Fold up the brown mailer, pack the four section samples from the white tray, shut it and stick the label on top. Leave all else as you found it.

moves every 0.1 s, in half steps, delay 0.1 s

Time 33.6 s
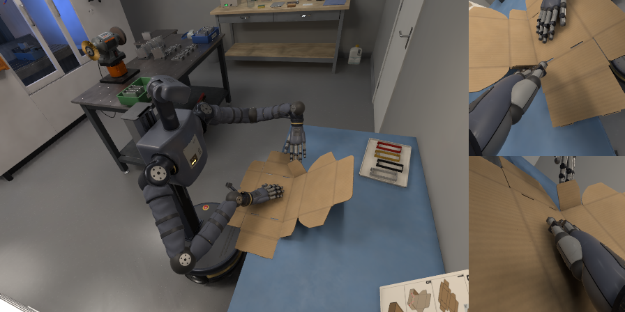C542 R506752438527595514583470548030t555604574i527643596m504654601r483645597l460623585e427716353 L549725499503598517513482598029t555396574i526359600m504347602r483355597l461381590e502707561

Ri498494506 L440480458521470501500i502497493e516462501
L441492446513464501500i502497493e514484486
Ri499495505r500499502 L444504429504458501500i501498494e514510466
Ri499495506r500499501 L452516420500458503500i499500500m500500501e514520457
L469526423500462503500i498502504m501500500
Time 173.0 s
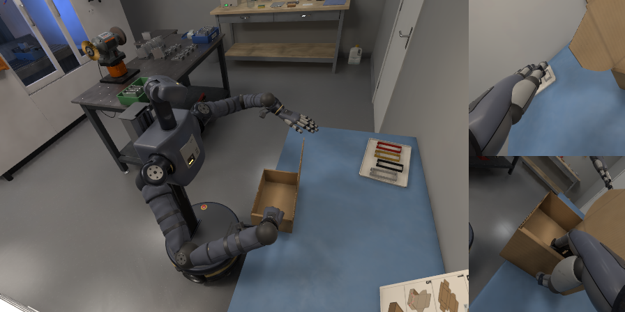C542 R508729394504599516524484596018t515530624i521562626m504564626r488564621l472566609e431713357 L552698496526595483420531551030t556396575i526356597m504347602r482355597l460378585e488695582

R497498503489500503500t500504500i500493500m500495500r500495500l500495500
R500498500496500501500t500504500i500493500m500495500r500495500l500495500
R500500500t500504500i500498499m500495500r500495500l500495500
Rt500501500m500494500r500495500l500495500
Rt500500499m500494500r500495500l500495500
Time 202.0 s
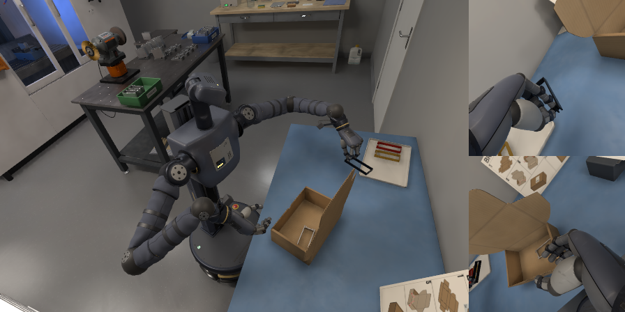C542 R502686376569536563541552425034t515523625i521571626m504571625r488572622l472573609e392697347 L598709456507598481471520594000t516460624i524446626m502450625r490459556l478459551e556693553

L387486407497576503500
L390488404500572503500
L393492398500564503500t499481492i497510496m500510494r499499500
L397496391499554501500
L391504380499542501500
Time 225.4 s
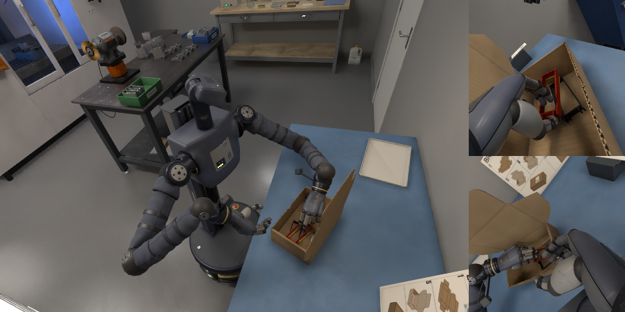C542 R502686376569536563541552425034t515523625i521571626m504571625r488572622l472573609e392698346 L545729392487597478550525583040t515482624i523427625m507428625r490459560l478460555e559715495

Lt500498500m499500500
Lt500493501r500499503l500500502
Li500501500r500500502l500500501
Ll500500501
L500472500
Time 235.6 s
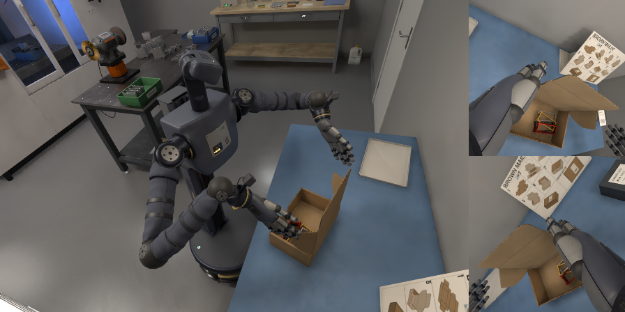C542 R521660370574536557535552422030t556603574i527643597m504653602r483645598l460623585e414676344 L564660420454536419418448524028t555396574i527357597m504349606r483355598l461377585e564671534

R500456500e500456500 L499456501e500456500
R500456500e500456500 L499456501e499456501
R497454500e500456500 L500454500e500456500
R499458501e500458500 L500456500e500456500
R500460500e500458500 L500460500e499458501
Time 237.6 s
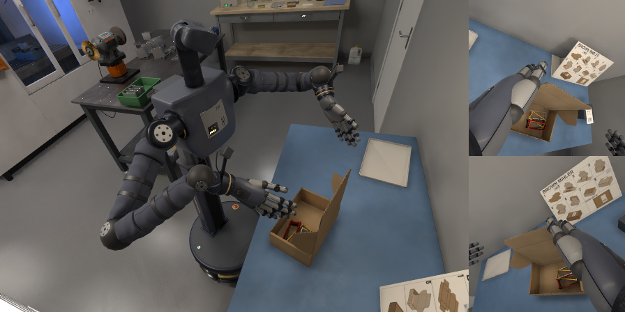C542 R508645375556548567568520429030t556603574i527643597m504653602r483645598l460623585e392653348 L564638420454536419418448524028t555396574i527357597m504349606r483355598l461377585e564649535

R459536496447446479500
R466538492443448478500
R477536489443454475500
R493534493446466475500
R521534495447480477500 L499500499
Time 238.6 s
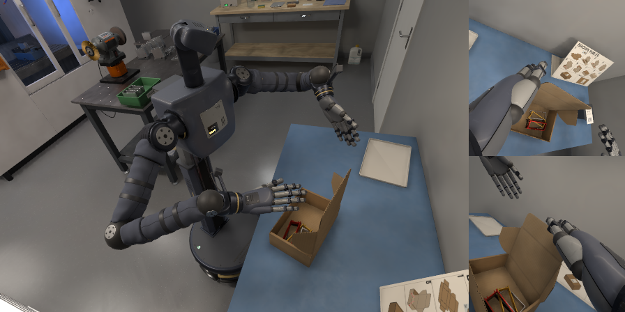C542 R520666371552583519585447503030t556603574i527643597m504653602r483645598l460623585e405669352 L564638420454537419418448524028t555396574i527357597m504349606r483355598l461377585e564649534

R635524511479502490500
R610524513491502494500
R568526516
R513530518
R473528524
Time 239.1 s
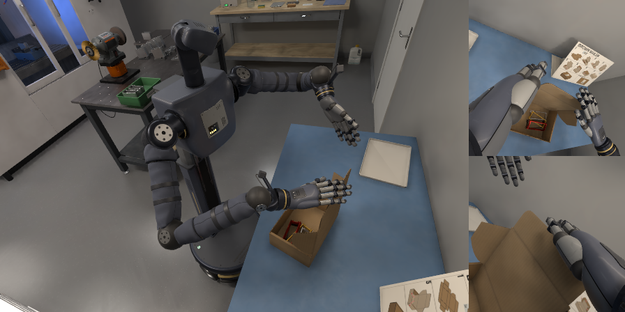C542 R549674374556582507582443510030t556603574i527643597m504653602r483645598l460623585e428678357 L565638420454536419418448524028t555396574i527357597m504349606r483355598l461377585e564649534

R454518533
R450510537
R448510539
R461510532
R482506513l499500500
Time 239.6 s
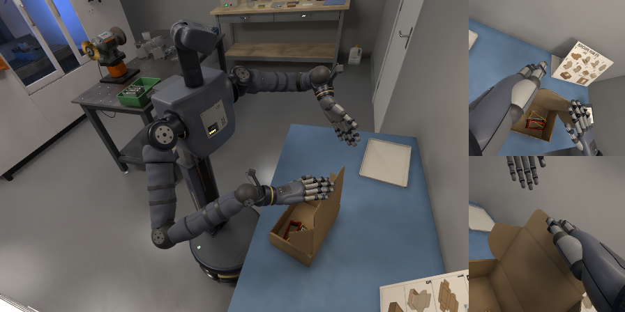C542 R536678384557582507581442510030t556603574i527643597m504654601r483645598l460623584e416682361 L564638420454536419418448524028t555396574i527357597m504349606r483355598l461377585e564649534

L500500500
hold
R500502500l500499502
L499500499
R496504501m501499502
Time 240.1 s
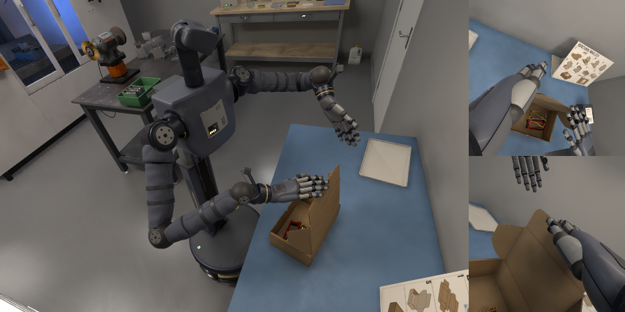C542 R535678385557582507581442510030t556603574i527643597m504654601r483645597l460624583e416682361 L564638420454536419418448524028t555396574i527357597m504349606r483355598l461377585e564649534

R483510514 L500500500
R468520527e469518520
R462528530m501499501
R465534527
R473548522l501497504
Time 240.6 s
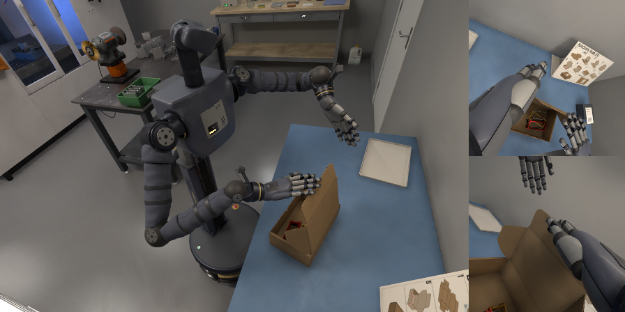C542 R528681390558581507580441510031t556603574i527643597m505655600r482645597l459625582e408686366 L564638420454536419418448524028t555396574i527357597m504349605r483355598l461377585e564649535

R480560512500500506500m500499501
R479566490500500517500m500497503l501495507
R478562473502500524500r499498503l500494507
R491552472502500518500m499495505r499498503l499495506
R504548482r499499502l498495505
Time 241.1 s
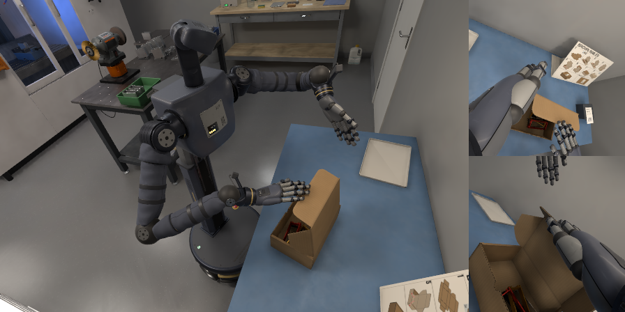C542 R522693390552585505584448511030t556603574i527643597m505654601r483645597l462623585e401685366 L564638420454536419418448524028t555396574i527357597m504349605r483355598l461377585e564649535

R510548487m499496504r499499501 L497504500497506494500
R511544489r500498502l498495504 L497510503493512485500
R518538484m499499502r500495505l498496503 L500518506490520473500
R518526484503502503500m500502499r500500499l499498501 L500526508485528463500
R489484506m500503497r499501498l499499501 L502536510480538452500
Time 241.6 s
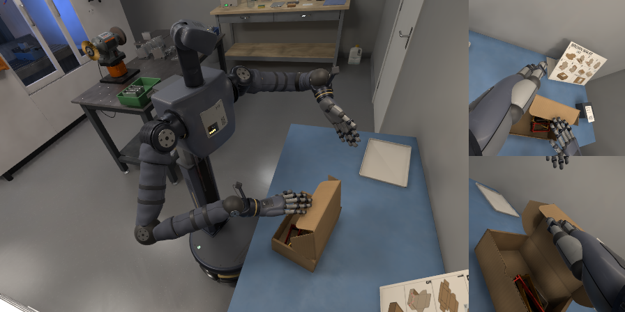C542 R525703386551586505585449512029t556603574i527643597m504651605r483642601l460618589e403686366 L564641421450539423415463537028t555396574i527357597m505349605r483355598l461377585e561651540

R457440527r498502497l499500500 L504542513478542445500
R452424509r498502496l500501499 L506540514478542445500
R464426479r499502495 L507538513479540447500
R470426457500496506500r500503496l501504496 L513540507480538449500
R455420443496484521500 L516538501480536452500e480566478
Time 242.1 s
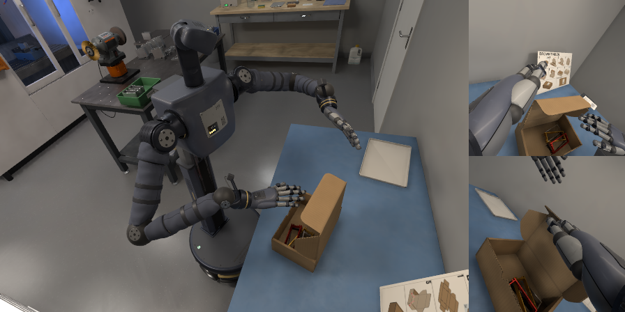C542 R516687386550587506586450511030t556603574i527643597m504653602r482644599l460619588e395676359 L565652425445551434430514570028t555396574i527357597m504349605r483355598l461377585e555657547

R438414432492476537500e485378427 L516534501481534454500e474592455
R433412432493474538500e497414455 L516532504484534454500e472592440
R462438435502466518500e508464480 L520536505481540445500e482570432
R503474431513458493500e525508497 L527540501477548438500
R540498422524458476500e554546508 L530538495475548440500
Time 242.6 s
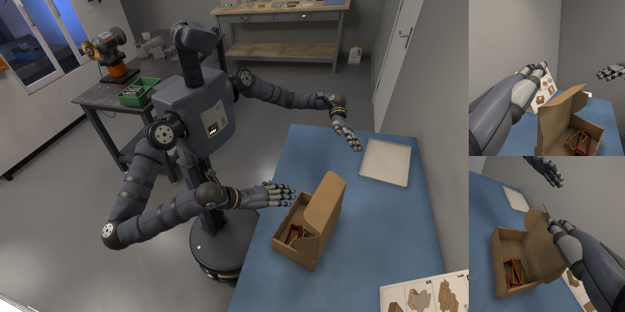C542 R502668368528595512589469535030t556603574i527643597m504653602r482645597l460622585e396658349 L570662426450565442474552581028t555396574i527357597m504349605r483355598l461377585e550677532

R561510414532464467500 L528532491478542445500
R564512423533468466500 L525526491482534452500
R559512437528472469500 L520518494485528461500
R539508463517482480500 L513508498491518475500
R517504488507494493500 L504502501497508489500
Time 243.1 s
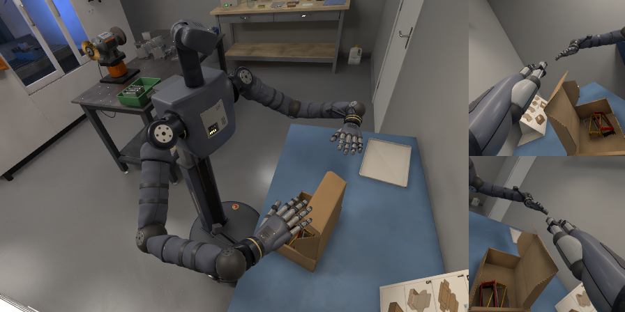C542 R518670350544576548561436546030t556603574i527643597m504653602r482645597l460622585e420670352 L577670424462574445528566570028t555396574i527357597m505349605r483355598l461377585e553676519

L499500501
hold
hold
hold
R501500499
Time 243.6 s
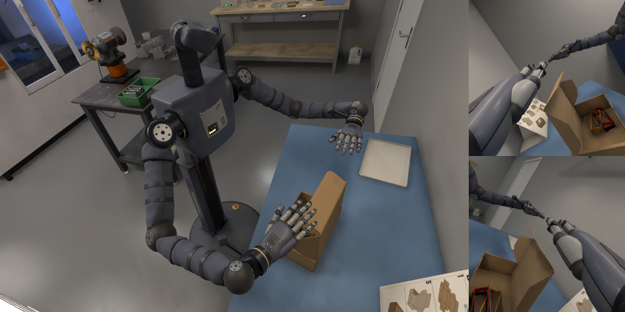C542 R519670349545575549560434546030t556603574i527643597m504653602r482645597l460622585e421671352 L578670424463575445531565569028t555396574i527357597m504349605r483355598l461377585e553676518

hold
R499500499
hold
hold
hold
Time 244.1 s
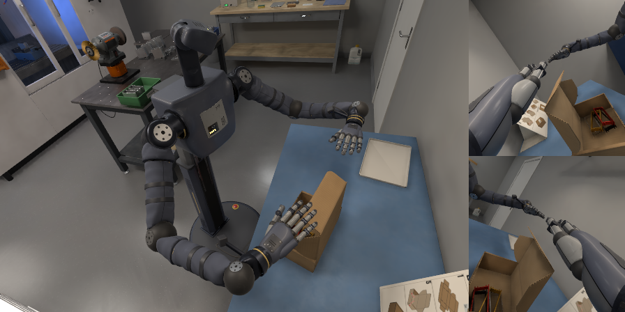C542 R519670349544575549560434546030t556603574i527643597m504653602r482645597l460622585e421671352 L578670424463575445530565569028t555396574i527357597m504349605r483355598l461377585e553676518

Lt506504502i499502503
Lt521524515i498511512m500504504r500503503l500501501
Lt519554534i496523520m500520514r502513512l502504505
Lt493580545i495531522m499535518r504524518l505508509
Lt447591536m499535513r504532519l509514513
Lt443566518i498516508l509514512
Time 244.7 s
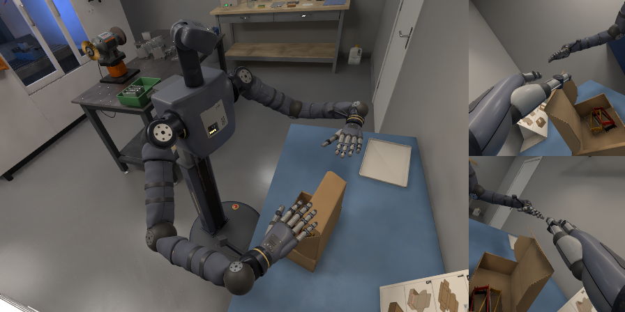C542 R519670349544575549560434546030t556603574i527643597m504653602r482645597l460622585e421671352 L578670424464575445530565569065t569459615i522383619m504377623r485373613l464382592e553676518

Lt463535502m500511501r501514506l506510508
Lt488515497
Lt493506498
Rt505497502i499498503m500499501
Rt521476514i497490511m500491508r501496504l500500501
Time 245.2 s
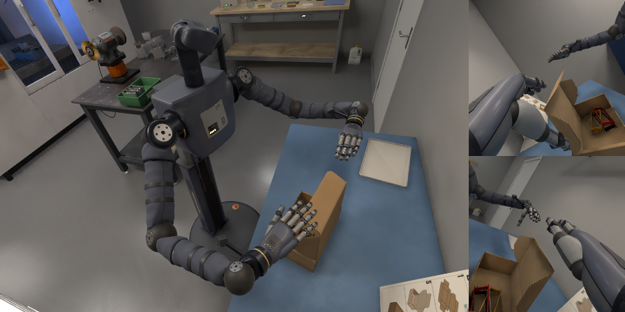C542 R519670349544575549560434546030t556603575i527643597m504653602r482645597l460622585e421671352 L578670424463575445530565569096t518512623i521394624m504393625r487393622l471395602e553676518

Rt519447533i496480518m500478517r502487512l502497504
Rt493420545i495472521m500468518r504476519l506491511
Rt447409536i496473516m500468513r504470519l510484514
Rt442433519i498482510m500475508r503480511l509488511
Rt462463502m500486504r502485506
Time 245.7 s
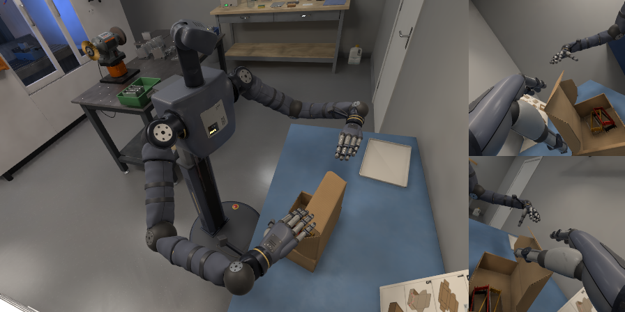C542 R519670349545575549560434546087t544512626i521611622m504616623r486617618l468611597e421671352 L578670424463575445530565569096t516512623i521394624m504393625r487393622l472395602e553676518

Rt488485497l501499501
Rt493500499i500497501m500496500r500493502l501496503 Lt499499500i500502500m500503500r500502500l500502501
R525502494500498500500t494507501i500495501m500489500r500488500l502490506 L502502475501498501500t499491501i500510501m500506500r500510500l501508504
R562504485501494501500t495506501i500495501 L509506439501494501500i500508501m500506500r500510500
R580508483501494501500t499505501i500498500m500495500r500496500 L510510421501494501500t500493501i500506501m500506501r500504500l500505503
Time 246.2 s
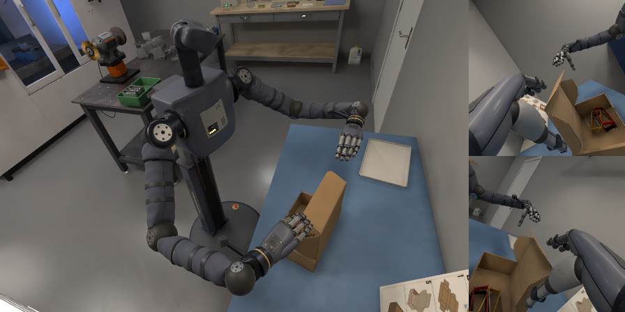C542 R522670348544575550559434547092t516494624i521599626m504601625r487600622l472601604e429669352 L578670421464575445529565570093t515507624i521401625m504397625r487399622l472400604e554676513

R578512489500494503500i500502499m500497500r500498500l500498501 L507514421500494503500t500499500m500501500r500502500l500499500
R555526504t500501500 L496526441t500494501i500504500m500502500l500501500
R530540518i500504498r500498500 L485540463t500499500i500499500m501500500
R520538534t500500499i500504498 L473538468t500493501i500502500m500503500
R530522549t500504501i500505499m500498500 L464524454t500502500i500499500m500503500l500502501
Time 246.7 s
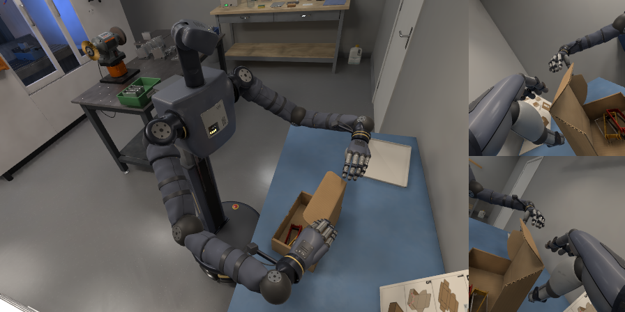C542 R538678349541575552559435548084t515497625i521595627m504596625r488596622l472597606e443668355 L577678404464575444526565571083t515500625i521404626m504401625r487403622l473404606e552678502

R536514552t500499500i500508498m499500500e509516514 L464512448
R533512546t500500499i500504499m500501500e509512511 L467510454
R512512537500500497500t500498500i500500499m500501500e494518509 L469512478499500499500t501501500
R488516530497500494500 L467516502497500494500t501498500
R466520529494500492500i500498500 L462520522494500492500l500499500e481528543
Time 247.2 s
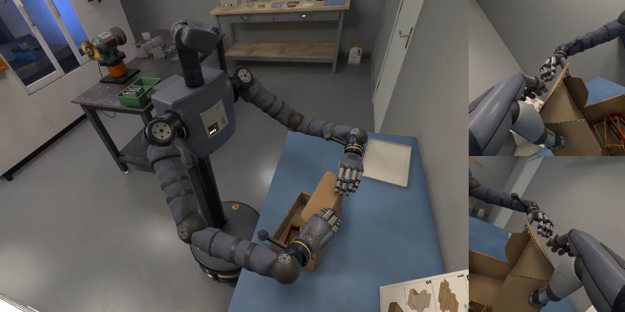C542 R544681360542575551558435549090t514492624i521599626m504596625r488596622l472597606e442673358 L568682395465575444527565571087t514506624i521405626m504404625r487403622l473405607e549682499

R452520532494500489500t501507501m500499500r500497500l500497501 L451522533491500492500t501496501i500501500m500501500r500504500l500501501e474532556
R448522536494500489500t501510502i500498501m500498500 L445526536490500490500t501492502i500505501m500502501r500506500l500503501
R448524536493500487500 L447528535491500489500m500502500
R450528532493500487500t501506501i500496501m500498500 L450530535491500489500t501492501m500502500r500503500l500502501
R452532529494500489500r500499500 L454534536493500490500i500505501m500502500
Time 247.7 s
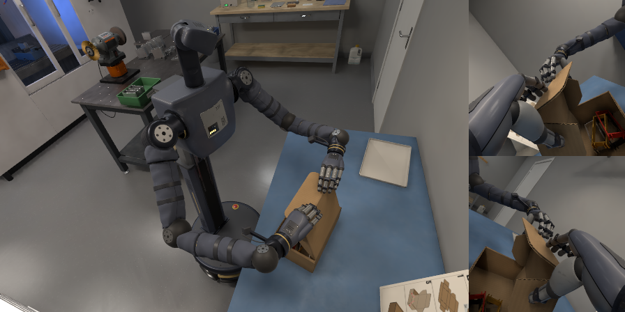C542 R531687369549574545551433554084t514498625i520598626m504595625r488594622l472594607e424682361 L556687403473574438533567566083t514502625i521405626m504405625r487408622l472408608e540690514

R456532522494500492500i500499500m500497500 L464534534494500492500m500502500
R463530512494498492500t500502500 L478530534494500492500i500504500m500503500r500501500
R466528503496498493500m500497500r500499500 L486528534496502493500m500502500
R467528499497500494500 L489530534496502493500i500501500r500502500l500501500
R466532498496500493500i500499500l500499501 L491534533496500493500t501499500m500502500
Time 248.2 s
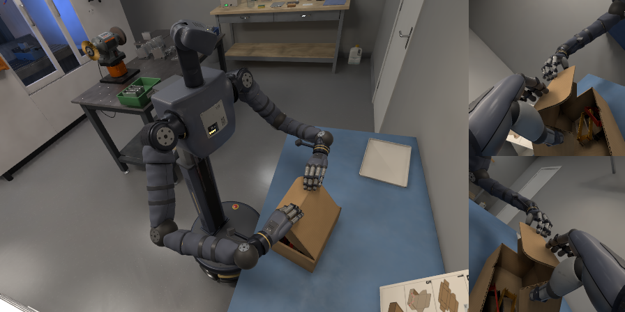C542 R521695373555572541546432557081t514499625i521596626m504594625r488593622l472594607e413687366 L549695412479572434539568562077t514499625i521408626m504405625r487410622l472408608e532694524

R465538499494500492500t501502500m500497500 L488538533496500493500t501500500i500499500
R469540500493500493500t501504501m500498500r500499500 L489540531496500493500t501504499i500496499m500499500r500495500l500497499
R475536500494500494500t501503500e472504512 L490538527496500493500r500493500l500494498
R483524500i500499500r500499500 L496524516497500494500l500494498
R493512499499500499500t500501500 L499510504
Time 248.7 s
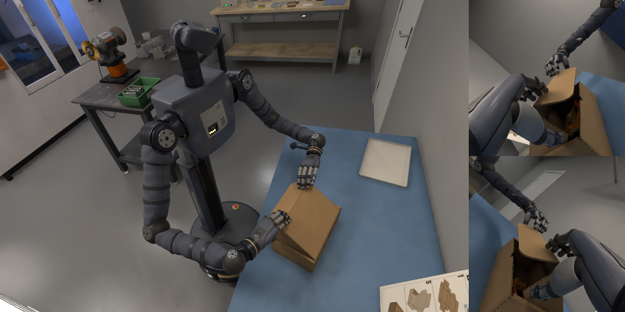C542 R512705373560570538541432561077t515503626i521595626m504595625r488592622l472593608e405689370 L546705420484570430543568559083t515501624i521404625m504403625r487406622l472405607e525697531

Rt500494499i501501499m500501500r500505500l500504498 Lr500499500
Rm500501500
Lm500502500
Rl500501500
hold
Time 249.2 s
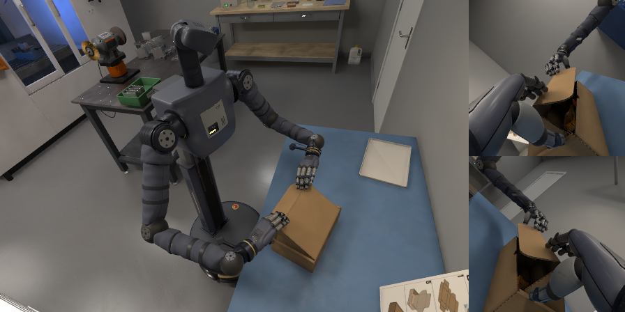C542 R512705373561570538541432561083t515498625i521596626m504597625r488596622l472597606e405689370 L546705420484570430544568558084t515502624i521404625m504403625r487404622l472403606e524697531

R503502500
Rm500499500
Lm500502500
Rl500501500
hold
Rm500498501 Lm500503501
L501502501
hold
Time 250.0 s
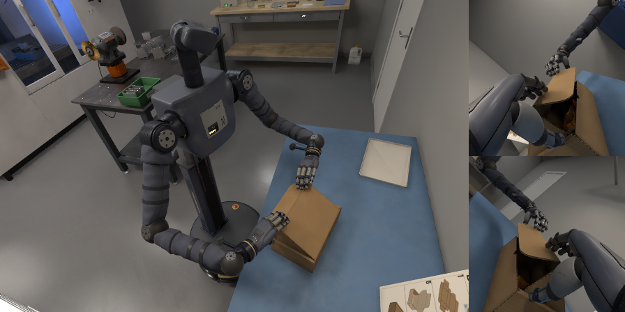C542 R512706373561570538541432561083t515498625i521596626m504597625r488596622l472596607e405689370 L546705420484570430544568558083t515502624i521404625m504404625r487404622l472403606e525697531

Rm499498500 L501502501
hold
hold
R490488479t500498500i500502500m499500500r500502500l500503499 L513484513t500502500i500499500m500502500r500498500l500499499
R480476461 L523468525m500501500
R478466456l500502499 L530464532
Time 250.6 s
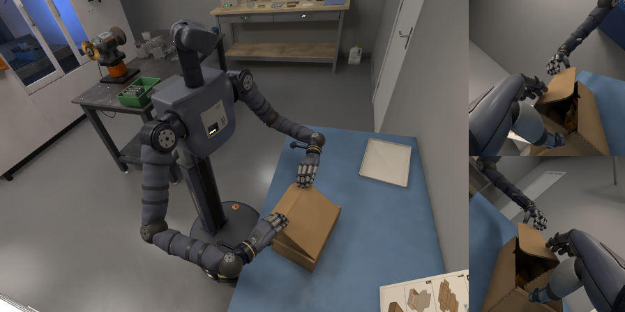C542 R510703369561570538541432561086t515496625i521597626m503597625r488598622l472598606e404688368 L549702423484570430544568559085t515504624i521403625m504405626r487403622l473404607e526695533

R481460471500502503500m501500500 L537472536501500501500m500498499
R482448510499510518500 L560488536513498507500
R482438553498518534500e440446467 L581506531527494512500
R491442572496524541500e448426453 L587514517530490512500m500499500
R502452575495526542500 L581520500528490511500
